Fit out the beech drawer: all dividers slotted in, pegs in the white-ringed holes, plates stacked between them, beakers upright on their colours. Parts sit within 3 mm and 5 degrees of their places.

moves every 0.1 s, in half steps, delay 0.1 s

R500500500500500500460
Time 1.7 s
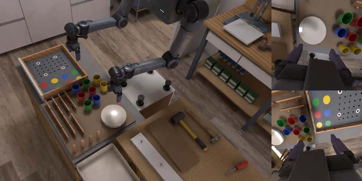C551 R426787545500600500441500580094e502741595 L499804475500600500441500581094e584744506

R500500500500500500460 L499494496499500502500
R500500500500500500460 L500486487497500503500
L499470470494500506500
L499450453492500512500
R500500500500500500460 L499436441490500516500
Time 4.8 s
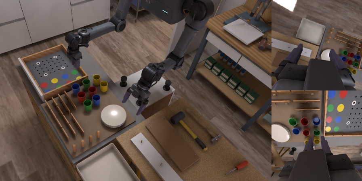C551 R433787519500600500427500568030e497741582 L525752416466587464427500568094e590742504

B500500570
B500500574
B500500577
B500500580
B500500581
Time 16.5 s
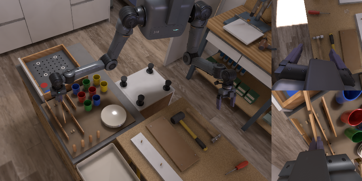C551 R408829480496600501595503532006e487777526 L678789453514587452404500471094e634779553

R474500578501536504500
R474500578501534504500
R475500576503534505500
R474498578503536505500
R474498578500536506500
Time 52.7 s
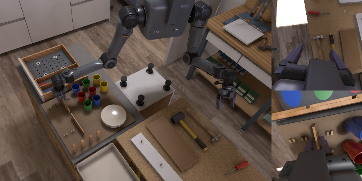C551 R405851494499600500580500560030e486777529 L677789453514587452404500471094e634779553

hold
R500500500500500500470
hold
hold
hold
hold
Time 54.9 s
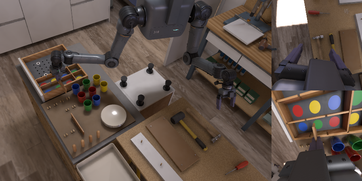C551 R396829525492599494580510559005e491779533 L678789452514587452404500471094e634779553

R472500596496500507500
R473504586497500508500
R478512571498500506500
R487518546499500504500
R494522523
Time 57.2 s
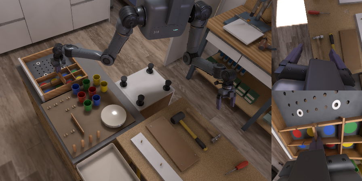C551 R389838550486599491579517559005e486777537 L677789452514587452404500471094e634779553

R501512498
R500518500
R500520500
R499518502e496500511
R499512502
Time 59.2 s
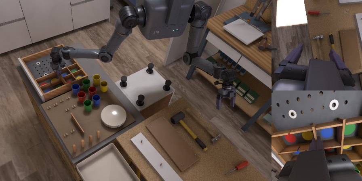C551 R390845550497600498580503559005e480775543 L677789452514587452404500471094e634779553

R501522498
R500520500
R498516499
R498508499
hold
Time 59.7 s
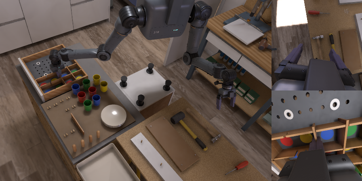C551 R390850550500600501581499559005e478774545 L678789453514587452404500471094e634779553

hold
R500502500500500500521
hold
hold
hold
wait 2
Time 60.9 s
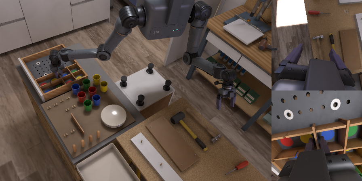C551 R390850550500600501580499559026e477774545 L678789452514587452404500471094e634779553

R504450493
R508434484500500500504
R520442458
R534464431
R543484411
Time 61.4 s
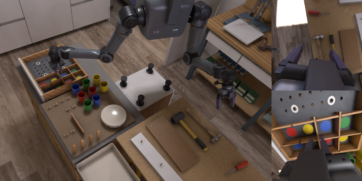C551 R393836544500600501581500559030e482776542 L677789453514587452404500471094e634779553

R544498405
R545502403
R544502405
R545502403498500499500
R544502405
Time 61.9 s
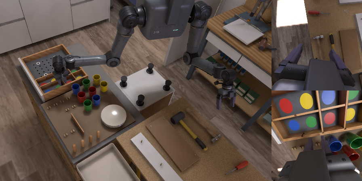C551 R405835518500600501581500559030e493780536 L678789452514587452404500471094e634779553

R544502405
R546502406
R546502406
R544502405
R543502405
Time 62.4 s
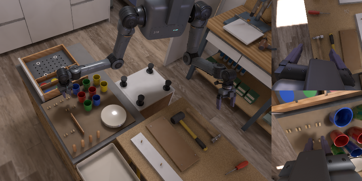C551 R417836491500600501581500559030e498780533 L678789453514587452404500471094e634779553

R543502405
R544502405
R546502406
R541502417
R533500427
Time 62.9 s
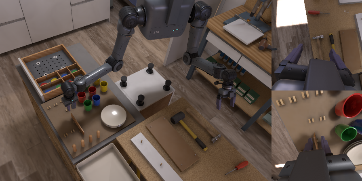C551 R429836465500600501581500559030e497779526 L678789452514587452404500471094e634779553

R524500447
R516500465
R511502480
R506502489
R502500494
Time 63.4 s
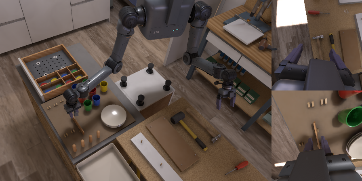C551 R434837454500600501580500559030e496778520 L678789452514587452404500471094e634779553

hold
hold
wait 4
R500514500
R500530500
R500548500
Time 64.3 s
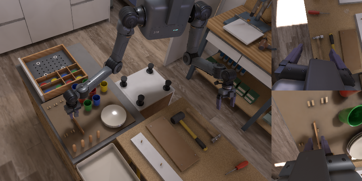C551 R434839453500600500580500559030e496778519 L678789452514587452404500471094e634779553

R500558500498500499500e499498496
R500552500
R499536502
R500518500
hold
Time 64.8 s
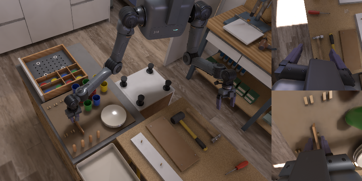C551 R435851453501600500581500559030e495777518 L678789453514587452404500471094e634779553

hold
R498500499500500500470
hold
hold
hold
hold
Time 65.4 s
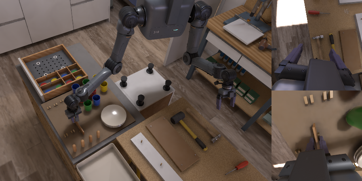C551 R434851453500600500581500559014e495777518 L678789452514587452404500471094e634779553

hold
hold
hold
R500486500
R500470500
R500448500
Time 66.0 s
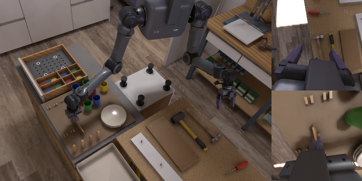C551 R434849453500600500581500559005e495777518 L678789453514587452404500471094e634779553

R499430502
R491424514500500500500
R480430529499500502500
R462450551
R447472569499500504500
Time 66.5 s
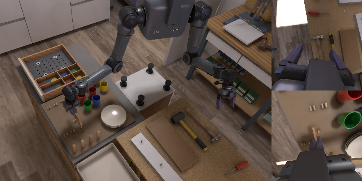C551 R431831458499600499580502559005e496778522 L678789452514587452404500471094e634779553

R438486578497500503500
R437496582497500503500
R436500584499500504500
R437500582498500506500
R437500582496500505500
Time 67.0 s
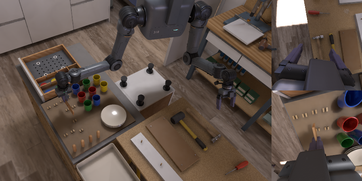C551 R415829480496600496580505559005e495779527 L678789452514587452404500471094e634779553

R439500583496500505500
R437500582
R437500582499500504500
R437498582498500506500
R439500583496500505500
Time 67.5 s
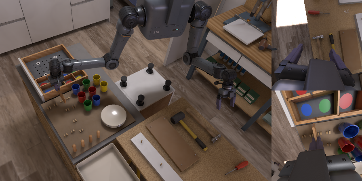C551 R397829503492599493580510559005e490778529 L677789452514587452404500471094e634779553

R439500583497500503500
R437498582499500504500
R435498581498502506500
R440500579496500505500
R447506571
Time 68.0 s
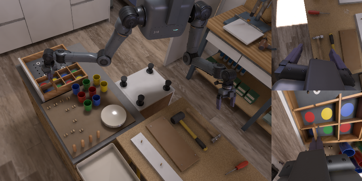C551 R380829526488599490580515559005e479774532 L678789452514587452404500471094e634779553

R455512559499500504500e456480530
R470518539e473486525
R486520523
R496518507
R497512501
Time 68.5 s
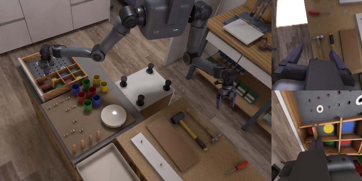C551 R372833538487598489579517559005e469770537 L678789452514587452404500471094e634779553

hold
hold
hold
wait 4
R500510500
R500518500
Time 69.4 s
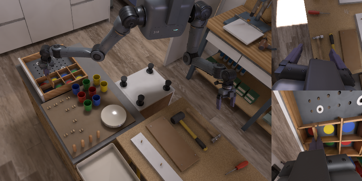C551 R371834538486598489579517559005e469769538 L678789452514587452404500471094e634779553

R500518500
R500514500
R501508498
R504502495
R506502494
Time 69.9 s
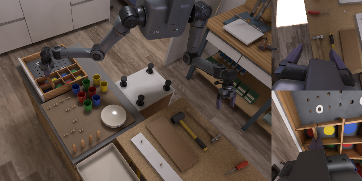C551 R372838537486598489579517559005e468769538 L678789453514587452404500471094e634779553

R506504496
R503508497
R503512497
R501518498
R500522500
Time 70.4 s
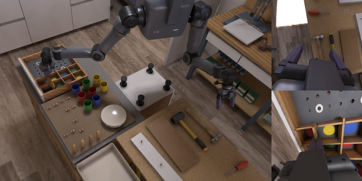C551 R372839537486598489579517558005e469769538 L677789453514587452404500471094e634779553

R499518502
R501512503
R503506503
R505504504
R507502504
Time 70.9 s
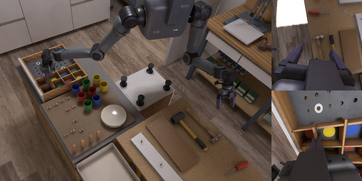C551 R372843537487598489579517558005e468769538 L678789452514587452404500471094e634779553

R507502504
R500502500
R495504496
R495504496
hold
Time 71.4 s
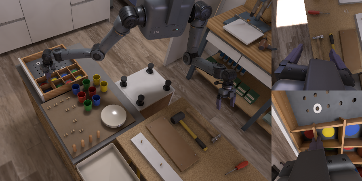C551 R373844537487598489579517558005e468769539 L678789453514587452404500471094e634779553

R503502503
R506504506503502497500
R503504503508500488500
R500506500515498482500
R499508497515498482500
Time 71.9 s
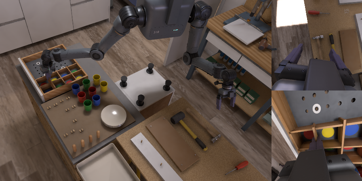C551 R373844538490599492580513558005e466767539 L678789452514587452404500471094e634779553

R499510497511500487500
R498516499
R500520500
R500520500
R500516500
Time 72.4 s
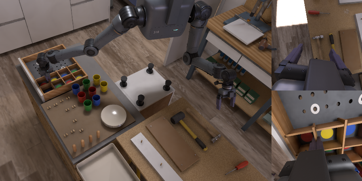C551 R373848537500600500581500559005e457761540 L678789452514587452404500471094e634779553

R498508499
hold
hold
R502502501500500500521
hold
hold
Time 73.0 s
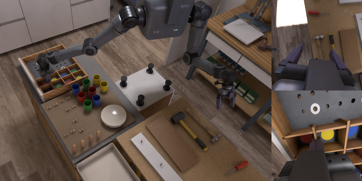C551 R372850537500600500581500559005e455759540 L677789452514587452404500471094e634779553

hold
hold
hold
hold
R498494499499496502500
R497486501501490504500
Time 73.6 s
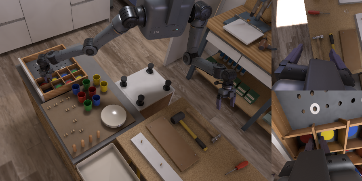C551 R373850537500600500581500559026e456759540 L678789452514587452404500471094e634779553

R497474501504482508500
R497462501507474511500
R497454501508470513500
R497450501506468515500
R496450501506466515500
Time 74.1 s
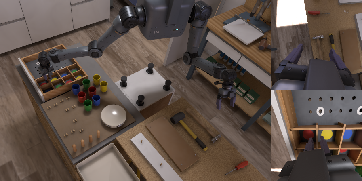C551 R372842538491600503568503574026e464766542 L678789452514587452404500471094e634779553

R496450501508466513500
R496448499508468513500
R496450501506468515500
R496450501506466515500
R496450501508466515500
